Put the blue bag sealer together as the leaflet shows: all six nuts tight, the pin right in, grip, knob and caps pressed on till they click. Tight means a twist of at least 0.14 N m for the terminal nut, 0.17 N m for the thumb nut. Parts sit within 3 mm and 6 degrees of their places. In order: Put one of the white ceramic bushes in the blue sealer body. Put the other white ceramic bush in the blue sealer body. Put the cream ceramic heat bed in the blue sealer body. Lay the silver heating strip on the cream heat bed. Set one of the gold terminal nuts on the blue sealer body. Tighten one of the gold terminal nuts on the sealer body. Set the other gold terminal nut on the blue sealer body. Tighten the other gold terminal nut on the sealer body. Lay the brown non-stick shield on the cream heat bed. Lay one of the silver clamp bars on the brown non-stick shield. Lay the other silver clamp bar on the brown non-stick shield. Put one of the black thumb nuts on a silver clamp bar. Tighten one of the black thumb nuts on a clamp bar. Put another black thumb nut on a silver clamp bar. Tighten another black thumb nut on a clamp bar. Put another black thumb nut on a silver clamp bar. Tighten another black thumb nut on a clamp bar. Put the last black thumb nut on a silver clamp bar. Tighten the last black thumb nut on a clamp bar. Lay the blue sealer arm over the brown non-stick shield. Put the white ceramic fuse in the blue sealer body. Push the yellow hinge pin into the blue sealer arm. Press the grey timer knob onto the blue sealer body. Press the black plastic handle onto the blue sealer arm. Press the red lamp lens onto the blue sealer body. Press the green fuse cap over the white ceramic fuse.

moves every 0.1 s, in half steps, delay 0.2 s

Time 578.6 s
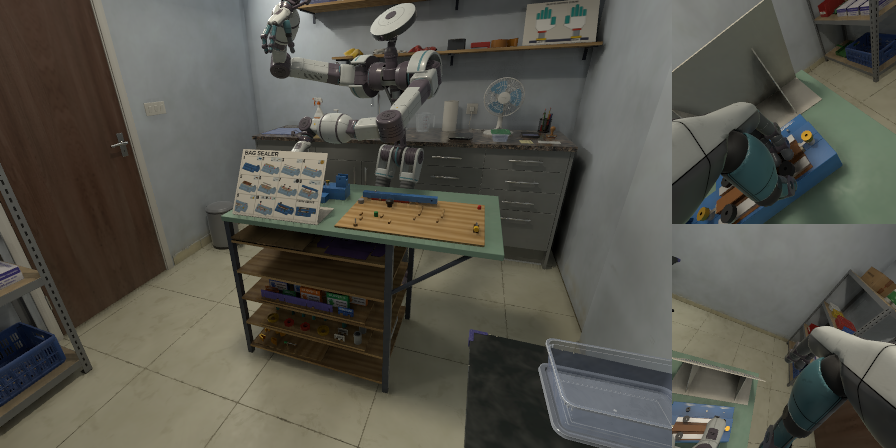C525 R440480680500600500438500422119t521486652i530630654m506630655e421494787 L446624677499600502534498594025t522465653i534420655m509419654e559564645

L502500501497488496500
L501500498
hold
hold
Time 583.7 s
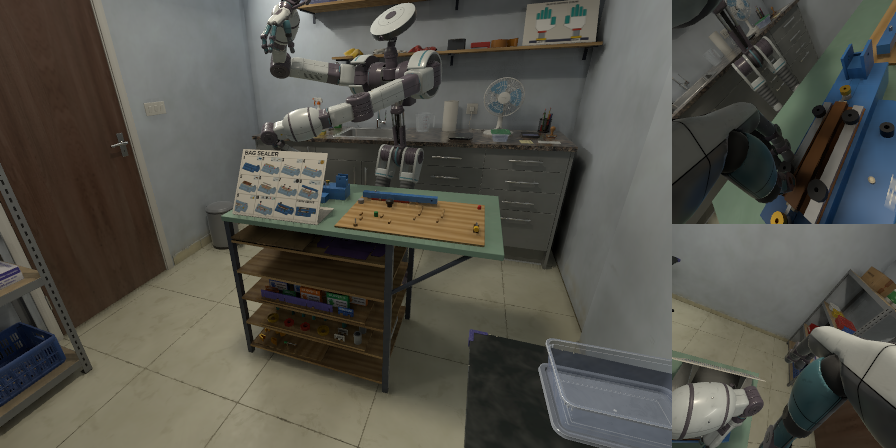C525 R440480680500600500438500422119t521486652i530630654m506630655e421494787 L445624676499600501417500444015t522459653i534424655m508424655e526544669

hold
hold
hold
hold
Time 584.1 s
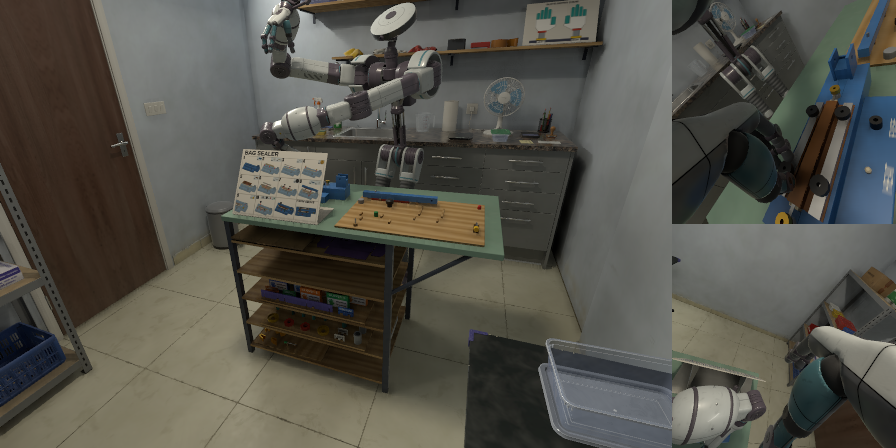C525 R440480680500600500438500422119t521486652i530630654m506630655e421494787 L445624676500600500414500449015t522459653i534424655m508424655e525543670

hold
L500496500500482500500t500493498i499505499m500504499
L500496500500462500500t500499500i500501500m500501500
L500496500500438500500t500501500i500499500m500499500
L503494499500418500500e558514433
